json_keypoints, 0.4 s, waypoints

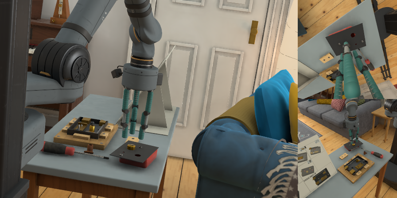R 479 -250 83, -1 0 -100, -98 -21 1, 40. Camera -883 -416 529, 97 9 -24, 13 -98 12
{"arm": {"points": [480.1, -250.7, 203.3, 508.3, -244.3, 83.1, 450.0, -256.6, 83.5]}}

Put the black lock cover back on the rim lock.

{"arm": {"points": [479.8, -250.5, 166.4, 488.9, -248.3, 46.4, 469.4, -252.6, 46.5]}}
